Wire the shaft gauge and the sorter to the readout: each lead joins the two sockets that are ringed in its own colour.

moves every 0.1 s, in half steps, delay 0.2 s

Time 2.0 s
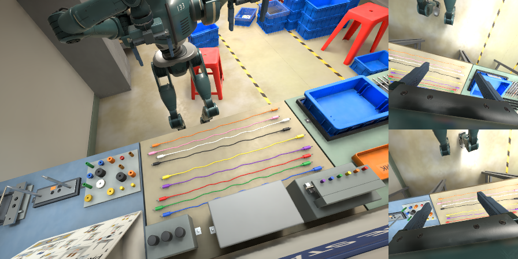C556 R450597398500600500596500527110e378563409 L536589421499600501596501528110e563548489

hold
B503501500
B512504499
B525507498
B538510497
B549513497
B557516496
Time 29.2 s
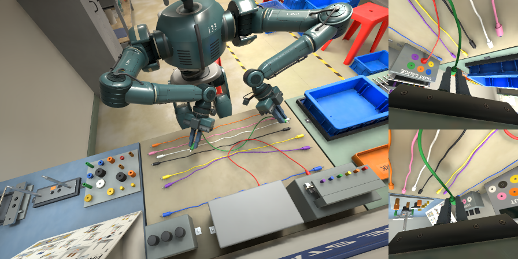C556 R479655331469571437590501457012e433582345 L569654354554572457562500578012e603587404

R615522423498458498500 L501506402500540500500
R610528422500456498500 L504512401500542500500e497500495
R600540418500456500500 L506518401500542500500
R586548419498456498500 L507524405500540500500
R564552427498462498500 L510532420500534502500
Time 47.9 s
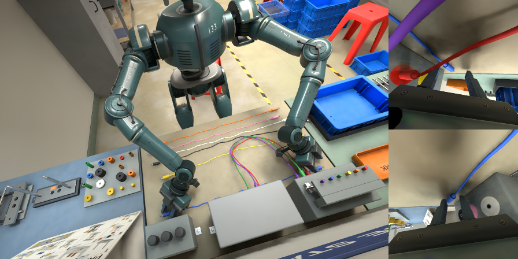C556 R446680274453572449574500432030e422603343 L600682317564572473539500592059e593608392

L500504500
hold
R500504500500500500470 L500504500500500500460
L500504500500500500460
L500504498500500500460
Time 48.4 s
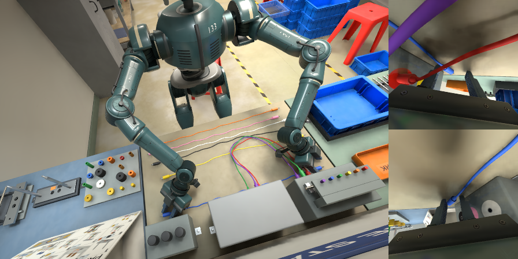C556 R446682274453572448574500433030e422604343 L600683317564572473539500592058e592608392

L500504498500500502460
L500504498500502502464
L500504498
L500504498500500500500
hold
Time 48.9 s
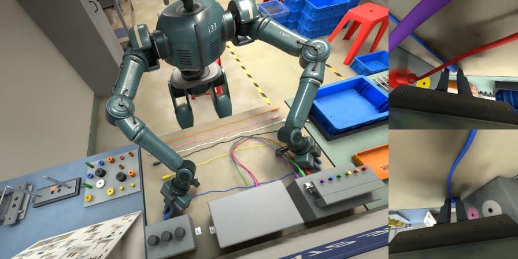C556 R446682274453571448574500432013e422604343 L600683317563572473539501592011e593608392

hold
hold
hold
hold
R501500515500514500500 L503502515502486500500
R500496533500530500500 L506500530502472500500
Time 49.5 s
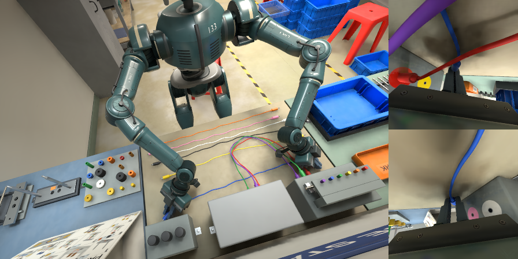C556 R446682274453571448574500432013e422604343 L600683317564572473539501592002e592608392

R500494543500538500500 L509498538500462500500
R500492543500540500500 L508498540500458500500
R501496543502540500500 L506500540500458500500
R502498539500536500500 L507500538500462500522
R501500525500522500500 L505500524500476500500
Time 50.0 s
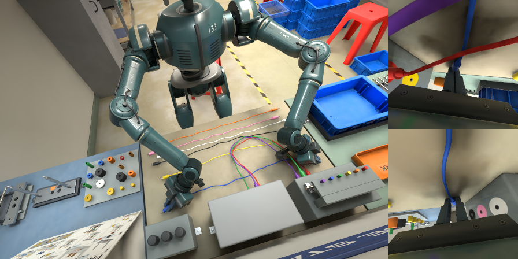C556 R446681282442572461555499417013e426605343 L602683324568572489516501599002e591609391

hold
hold
R500500500
hold
R500500500 L500498500
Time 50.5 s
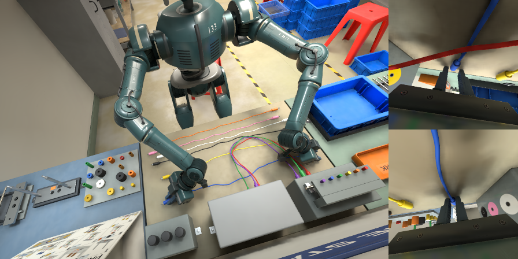C556 R446681287436572472541500409013e429606343 L603683329569572501498500600024e590610390

L494488499
L488478500500498500500
L476466499500496500500
L464462499
L462468496500496500500
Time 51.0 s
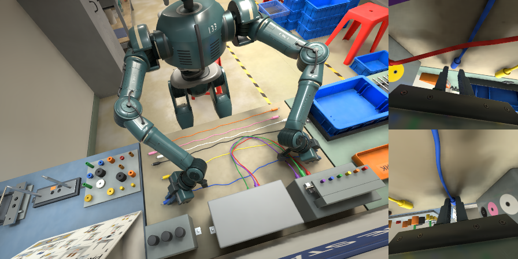C556 R446680287437572472541500409013e429606343 L601681329569572502497501600024e590609390

L470480498
L484492499
L494498501
hold
hold
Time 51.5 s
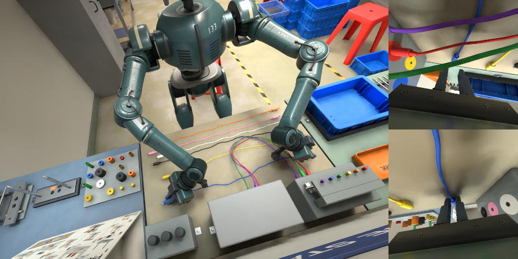C556 R446681287437572472541500409013e429606343 L594674329569572503495500600024e588606388

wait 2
L502502498500506498496
L504504499500512498500
L504512499500514500500
L504520499502514500500
L502528498
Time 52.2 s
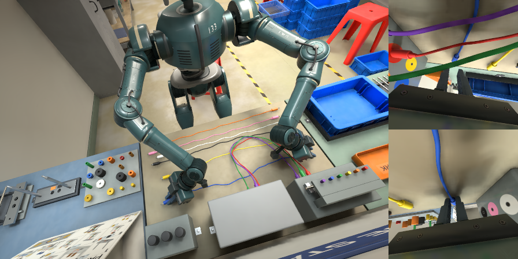C556 R446681287437572471541500409013e429606343 L594675328570572499501500600020e589606389

L500530500500504500500
L500530500
L502524500
L500518500
L498512500
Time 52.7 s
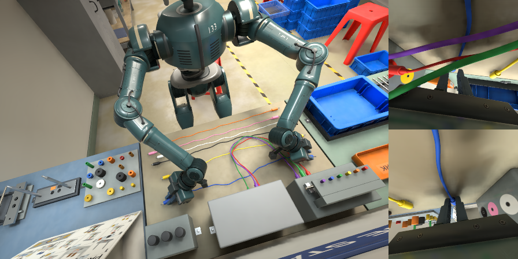C556 R446681287437572471541500409013e429606343 L595682328569572496505500600020e589609389

hold
L500504500
L500504500500502500480
hold
L500504500500500500500
hold
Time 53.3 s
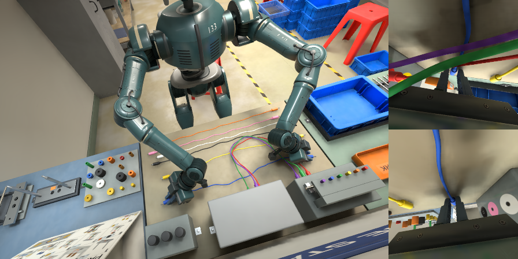C556 R446680287437572471541500409013e429606343 L595683328570572496506500600020e588610389

hold
hold
R497486514500498500500 L496490511500504502500
R494472531500494500500 L491476527500506502500
R489456555500490500500 L486456548500508500500
